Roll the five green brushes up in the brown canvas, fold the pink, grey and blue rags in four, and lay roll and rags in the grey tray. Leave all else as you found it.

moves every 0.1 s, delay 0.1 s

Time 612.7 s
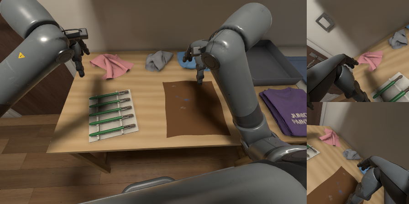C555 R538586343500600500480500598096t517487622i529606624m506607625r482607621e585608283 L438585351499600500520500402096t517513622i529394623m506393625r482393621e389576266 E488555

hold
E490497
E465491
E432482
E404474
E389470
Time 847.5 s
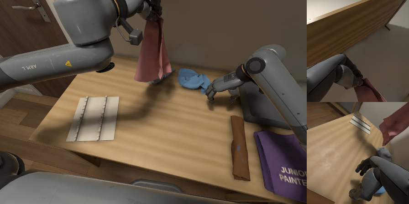C555 R573620335525597493407526527053t517512624i527581625m506581625r484581621e614591255 L504547357539571559462571440000t515463625i524449625m506448625r487452621e392557293 E508555

hold
hold
hold
hold
hold
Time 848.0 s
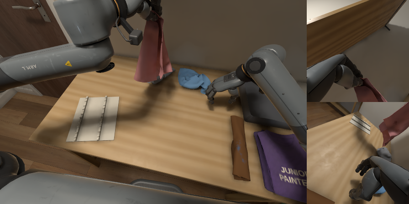C555 R573620335525597493407526527053t517512624i527581625m506581625r484581621e614591255 L504547357539571559462571440000t515463625i524449625m506448625r487452621e392557293 E508555

hold
hold
hold
hold
R500499500500501501500m500499500r500499500
R498497501499505504500t500505500i500495500m500495500r500495500
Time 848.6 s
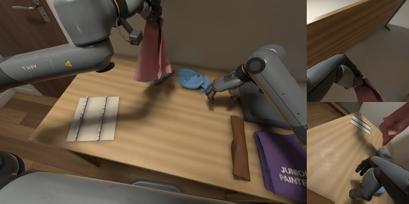C555 R573620335524597493407525527053t517512624i527581625m506581625r484581621e614591255 L504547357539571559462571440000t515463625i524449625m506448625r487452621e392557293 E508555

R496495501498510508500m500495500
R495495501498512509500t500505500i500495500m500495500r500495500
R495495501498512509500t500502500i500499500m500499500
R495494502498512510500t501506499i500497499m500498499r500499500
R495494501497512510500t500500499i500499500m500499500
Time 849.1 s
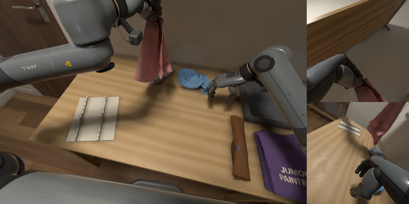C555 R570617335506599486412512546041t517518624i526576624m506576625r485575621e613595252 L504547357539571559462571440000t515463625i524449625m506448625r487452621e392557293 E508555

R495494501497512509500t500504500i500497500m500498500
R495495501498512509500t500498500i500500501m500500501
R495495501498511509500
R495494501498511509500t500498500i500501500m500501500
R495495501498512509500
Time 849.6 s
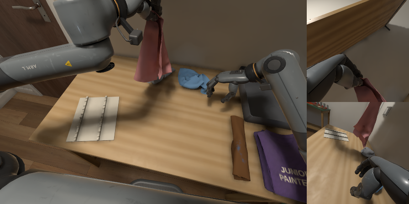C555 R567614336485597482423500564040t517519623i526575625m506575625r485575621e611598249 L504547357539571559462571440000t515463625i524449625m506448625r487452621e392557293 E508555

R495495501498512510500
R496495501498512510500
R496495501498512509500
R495495500498511509500
R494495500498511509500
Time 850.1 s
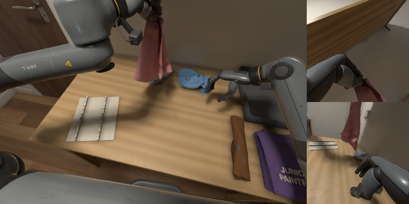C555 R563611336463592484441490580040t517518623i526575625m506575625r485575621e608603244 L504547357539571559462571440000t515463625i524449625m506448625r487452621e392557293 E508555

R494496501498512510500
R492496500497513510500
R492496500497513510500
R491496500498513510500
R491497500498513510500
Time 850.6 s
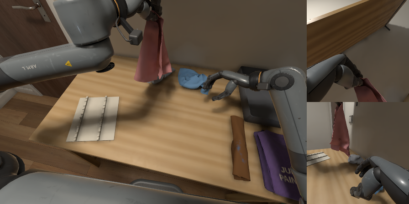C555 R558609337444582491465486592040t517518623i526575625m506575625r485575621e603608237 L504547357539571559462571440000t515463625i524449625m506448625r487452621e392557293 E508555

R491497500498512510500
R491497500498513510500
R491497499498513510500
R490497499498512510500
R490497499498512510500
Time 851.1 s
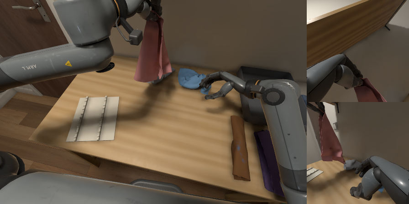C555 R553606337428570504491486599040t517518623i526575625m506575625r485575621e596614229 L504547357539571559462571440000t515463625i524449625m506448625r487452621e392557293 E508555

R491497500497513510500
R491497500497513510500
R490497499498513510500
R490497499498513510500
R490497499498513510500
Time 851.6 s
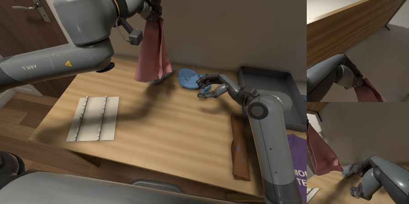C555 R547604338419555520518492598040t517518623i526575625m506575625r485575621e584619222 L504547357539571559462571440000t515463625i524449625m506448625r487452621e392557293 E508555

R490497499498513510500
R489497499498512510500
R490497500498511510500e475505491
R494498500498507506500e488502494
Re497501498
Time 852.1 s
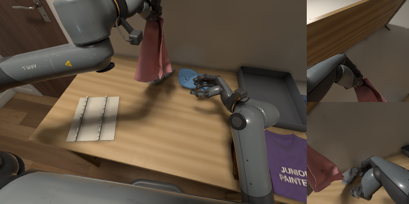C555 R543602338416542535539500592040t517518623i526575625m506575625r485575621e571622217 L504547357539571559462571440000t515463625i524449625m506448625r487452621e392557293 E508555

hold
hold
hold
R501501499501502500500t500503500i500497500m500497500r500497500 L501502499499496500500
R503502497501503501500t500505500i500495500m500495500r500495500 L503504498497492501500
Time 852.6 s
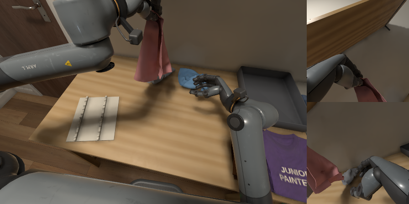C555 R543602338417542537540500592039t517519623i526574625m506575625r485575621e570622216 L504547357538571559463570439000t515463625i524449625m506448625r487452621e393558294 E508555

R503502497501503501500m500495500r500495500e499499491 L504504498497490501500
R503502497501503501500t500504500i500496500m500495500r500495500e503498491 L505505498497490501500
R503502497500503501500t500500501i500499500m500499500r500497500e503498491 L504505498496490501500
R503501497501504502500t500503500i500498500m500499500e502498491 L503505498496490502500
R503502497501504502500t500501500m500499500 L503504499497490502500
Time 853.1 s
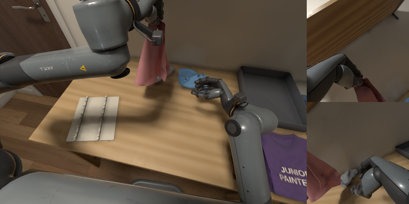C555 R544603337418539543546500589029t517523624i526569625m506569625r486568621e571621211 L506550356524576561475565429000t515463625i524449625m506448625r487452621e402559302 E508555

R503502497501503501500t500503500 L504504499497490501500
R503502498500503501500t500506499i500497499m500497499e496498493 L504505499496490501500
R502502498500503501500t500501500i500499500m500499500e499497492 L503505499496490501500
R502502497501503501500i500501500e501497492 L503504498497491501500
R503502497501503501500m500501500e501498491 L504505498497491501500
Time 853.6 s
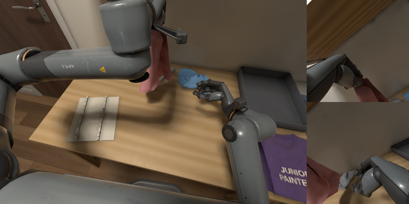C555 R546604336420537548552500586024t517527623i525567624m506567625r486568621e569620207 L507553356512580559488560421000t515463625i524449625m506448625r487452621e412559310 E508555

R503502497501504501500i500501500e497499492 L504504499496490501500
R503502497501504502500t500499500 L504504499496490501500
R503502497501503502500 L503505499497490502500
R502502497501503501500e498498494 L503505498497490501500
R501502498500503501500e499498494 L503504499496490500500
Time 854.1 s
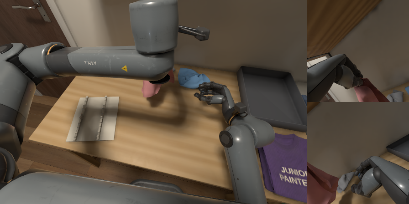C555 R548605334423534554557500582026t517526624i525568624m506568624r486568621e567619203 L508555355499583555502555417000t515463625i524449625m506448625r487452621e424558316 E508555

R499502499501503501500e496498495 L503504499496491500500e517494507
R499502500501504501500e494499496 L504504499497491499500e509472506
R498502500501504501500e494499496 L503504499496490499500e504450504
R498502499501504501500 L502503499496490499500e504447501
R499502499501504501500e493499496 L502503499496490499500e507453498
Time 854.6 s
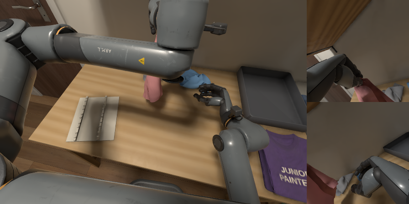C555 R547606334427532560563500578026t517526624i525568624m506568624r486568621e564619200 L510558354491587548519549415000t515463625i524449625m506448625r487452621e429541319 E508555

R499502500501503501500 L502503499496490499500e510460497
R499502500501503501500e494499496 L503503499496491498500e512466496
R499502499501504501500e493498496 L503503499496491498500e513471496
R498502499501504501500 L502503499496490499500e515475496
R498502500501503501500e491499497 L502504499497490499500e516479496
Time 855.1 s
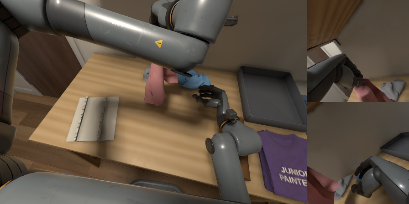C555 R547607334430529566569500573026t517525624i525568624m506568624r486568621e560618198 L510560354485591540537542417000t515463625i524449625m506448625r487452621e436523317 E508555

R499502500501503501500e493499497 L503504499497491499500e515482496
R499503499501504501500e492499497 L503504500496491499500e515484496
R499502499501504501500 L503504499496490499500e515486496
R498502500501503501500 L502503499496490499500e515487496
R498502500501503501500e491498498 L502503499496491499500e513490497
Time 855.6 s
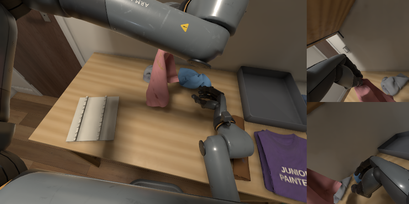C555 R547608334434527571573500568026t517525624i525568624m506568624r486568621e554617197 L511562353480593530553536423000t515463625i524449625m506448625r487452621e445514314 E508555

L502502500498495499500
hold
hold
hold
hold
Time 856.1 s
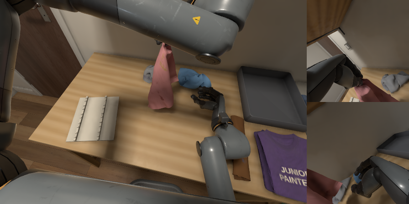C555 R547609334435526572574500567026t517525624i525568624m506568624r486568621e553617196 L512563353480594528556534425000t515463625i524449625m506448625r487452621e447513314 E508555

hold
hold
hold
hold
hold
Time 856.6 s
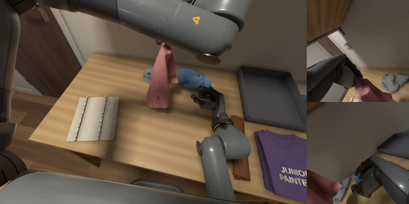C555 R547609334435526572574500567026t517525624i525568624m506568624r486568621e553617196 L512563353480594528556534425000t515463625i524449625m506448625r487452621e447513314 E508555

hold
hold
hold
hold
hold
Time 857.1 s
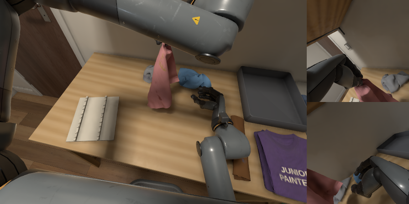C555 R547609334435526572574500567026t517525624i525568624m506568624r486568621e553617196 L512563353480594528556534425000t515463625i524449625m506448625r487452621e447513314 E508555

hold
hold
hold
hold
hold
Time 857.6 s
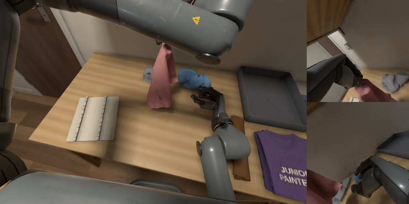C555 R547609334435526572574500567026t517525624i525568624m506568624r486568621e553617196 L512563353480594528556534425000t515463625i524449625m506448625r487452621e447513314 E508555

hold
hold
hold
hold
hold
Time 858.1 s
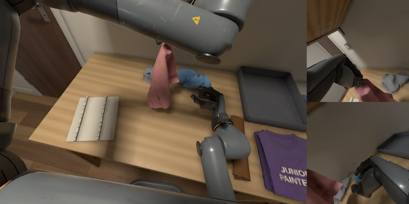C555 R547609334435526572574500567026t517525624i525568624m506568624r486568621e553617196 L512563353480594528556534425000t515463625i524449625m506448625r487452621e447513314 E508555

hold
hold
hold
hold
hold
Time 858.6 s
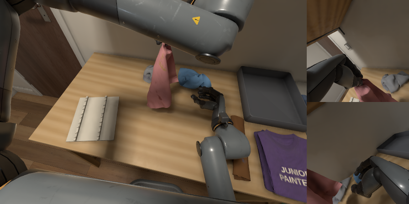C555 R547609334435526572574500567026t517525624i525568624m506568624r486568621e553617196 L512563353480594528556534425000t515463625i524449625m506448625r487452621e447513314 E508555

hold
hold
hold
hold
hold
